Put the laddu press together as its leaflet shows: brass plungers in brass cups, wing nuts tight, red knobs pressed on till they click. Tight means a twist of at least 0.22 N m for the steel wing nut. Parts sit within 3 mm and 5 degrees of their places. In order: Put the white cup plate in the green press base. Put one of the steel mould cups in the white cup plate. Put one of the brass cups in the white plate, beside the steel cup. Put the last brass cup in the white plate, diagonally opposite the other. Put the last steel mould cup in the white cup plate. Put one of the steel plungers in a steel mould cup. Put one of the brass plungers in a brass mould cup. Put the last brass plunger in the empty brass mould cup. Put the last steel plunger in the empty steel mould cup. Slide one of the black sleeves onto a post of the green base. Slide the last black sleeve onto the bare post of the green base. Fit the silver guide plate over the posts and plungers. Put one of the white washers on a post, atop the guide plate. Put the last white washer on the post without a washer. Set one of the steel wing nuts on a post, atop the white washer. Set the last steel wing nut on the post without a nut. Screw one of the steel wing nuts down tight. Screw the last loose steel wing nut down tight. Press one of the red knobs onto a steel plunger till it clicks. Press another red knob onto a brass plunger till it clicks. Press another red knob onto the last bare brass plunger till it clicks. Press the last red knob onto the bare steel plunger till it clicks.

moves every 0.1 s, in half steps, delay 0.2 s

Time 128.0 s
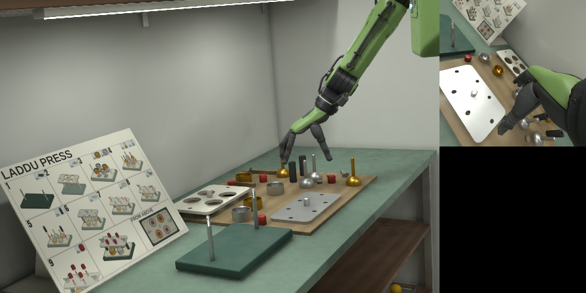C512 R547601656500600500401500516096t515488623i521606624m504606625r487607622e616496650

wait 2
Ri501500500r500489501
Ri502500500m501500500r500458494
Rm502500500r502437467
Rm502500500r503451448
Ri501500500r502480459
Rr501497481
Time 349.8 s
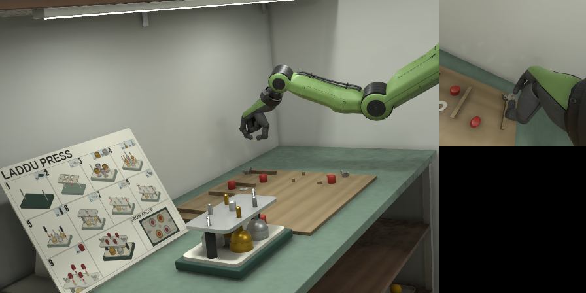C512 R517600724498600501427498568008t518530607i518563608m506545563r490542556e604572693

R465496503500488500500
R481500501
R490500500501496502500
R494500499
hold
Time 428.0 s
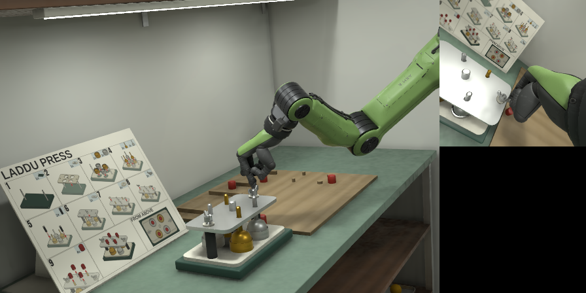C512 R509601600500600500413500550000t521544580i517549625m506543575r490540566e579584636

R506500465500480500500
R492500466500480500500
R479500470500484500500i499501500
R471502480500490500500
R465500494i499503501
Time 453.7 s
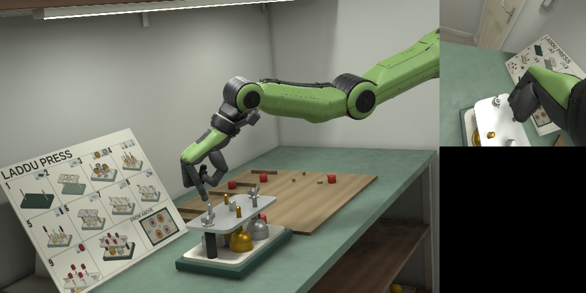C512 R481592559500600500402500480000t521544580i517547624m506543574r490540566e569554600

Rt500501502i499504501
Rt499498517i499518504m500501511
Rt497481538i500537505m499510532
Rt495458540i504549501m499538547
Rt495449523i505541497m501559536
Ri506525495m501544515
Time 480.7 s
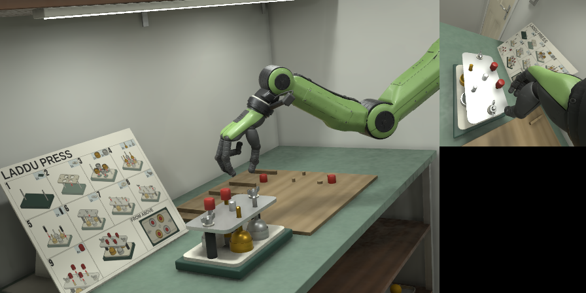C512 R503590601498600499403498476032t515523624i524570625m506570625r490540565e588576630

R518506521501506497500
R508504510
hold
hold
hold
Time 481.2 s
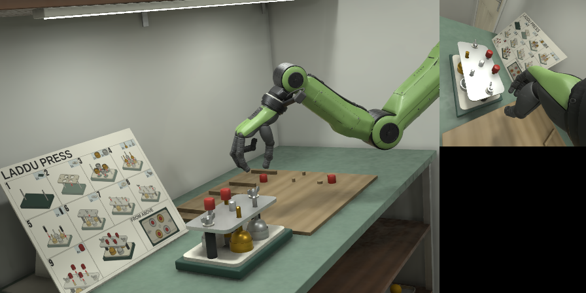C512 R511591610500600500401500483032t515523624i524570625m506570625r490540566e592582636

hold
B500500499
B500500489
B500500472
R501500504 B500500454
B500500444
R502500504 B500500444
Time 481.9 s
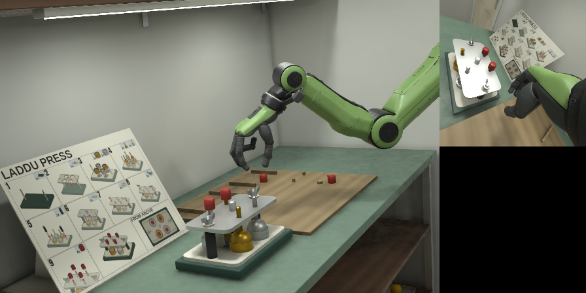C512 R510591616500600500401500486032t515523624i524570625m506570625r490540566e593582639

B500500453
B500500470
R500500496
R500500496
hold
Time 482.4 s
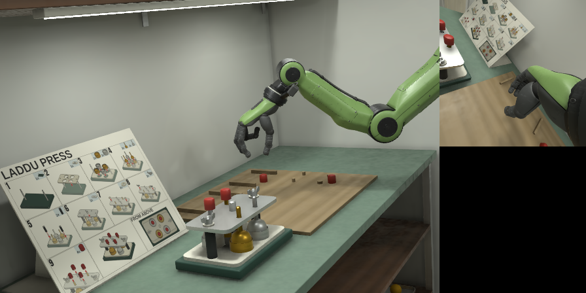C512 R514591647500600500400500504032t515523624i524570625m506570625r490540566e598582655

hold
hold
R509500507500502500500
R519500512500504500500
R533500524500508500500
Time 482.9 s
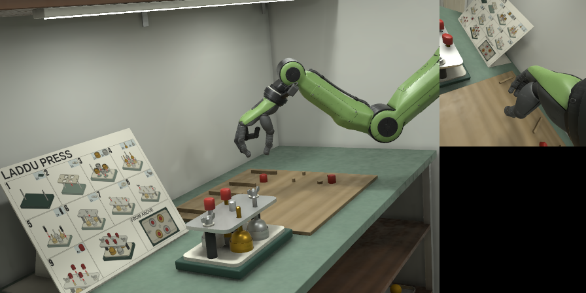C512 R514591647500600500400500504032t515523624i524570625m506570625r490540566e598582655

R549500536500514500500
R566500551500522500500
R582502563499528498500
R593502573499534498500
R600504577500540500500
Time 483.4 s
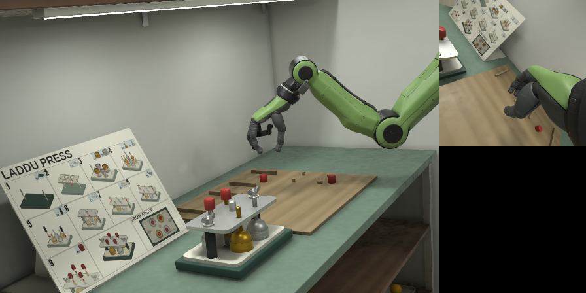C512 R522591652500600500401500512032t515523624i524570625m506570625r490540566e604589661

R602506581501542502500
R604510580504542502500
R603518578507540508500
R598526574508536509500
R582540563505534504500
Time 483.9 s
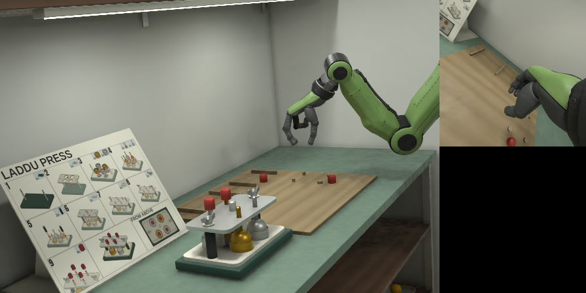C512 R549592674498600501412497547032t515523624i524570625m506571625r490540566e621597680

R562554549499534498500
R535560530493530492500
R514558515491526489500
R503544505492516491500
R501526502
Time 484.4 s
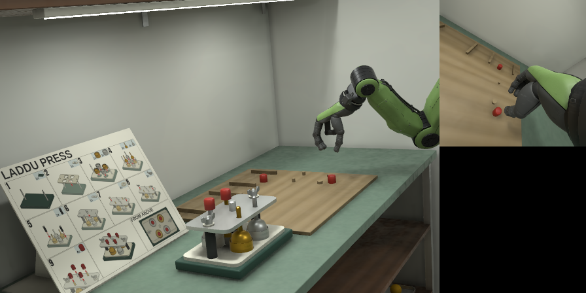C512 R568602688495600504429493570032t515523624i524570625m506571625r490540566e641599697

R501512502
hold
hold
hold
hold
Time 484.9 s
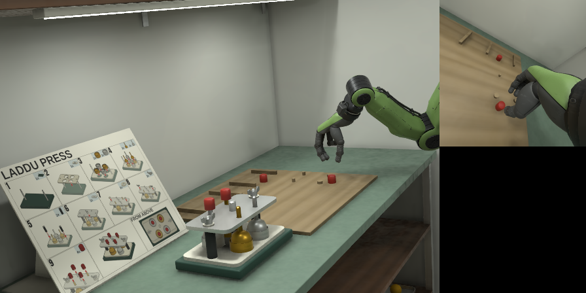C512 R569610689500600500435500576032t515523624i524570625m506571625r490540566e643600696

R499506498500498500500
R499516498
R499532498500494500500
R497544499500490500500
R497550499500490500500
R500550500500490500500
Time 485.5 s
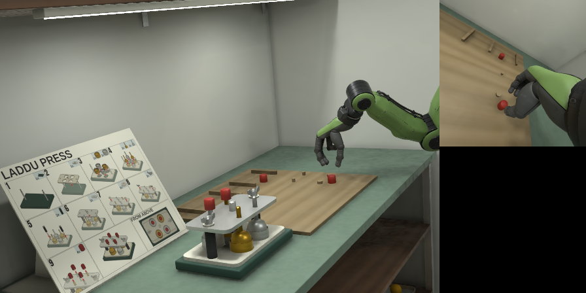C512 R568615689500600500433500574032t515523624i524570625m506571625r490540566e645601696

R502538499500492500500
R500524500500494500500
R499510498
hold
hold
